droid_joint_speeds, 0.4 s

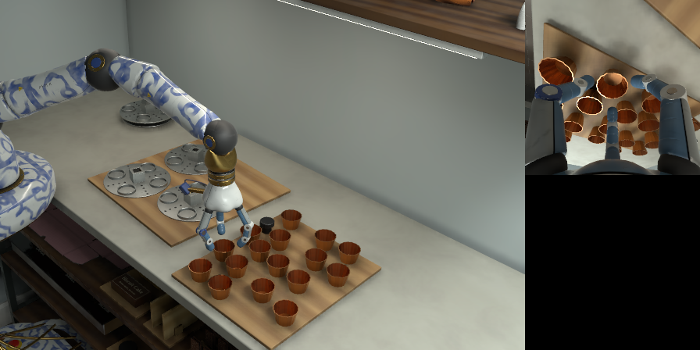R joints 40 63 -46 61 41 68 -78, 346 -548 61, -1 -7 -100, 100 -6 -1, 61, tips 0 -38 146, 33 19 146, -34 19 146. Torso joints 536. Base. Camera -453 -1412 917, 63 59 -50, 70 -71 4

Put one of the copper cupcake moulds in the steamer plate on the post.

[0.01, 0.05, 0.04, 0.04, 0.02, -0.09, -0.02, 0.57, 0.000, 0.000, 0.000, 0.000, 0.000, 0.000, 0.000, 0.000, 0.000, 0.000, 0.000, 0.000, 0.000]
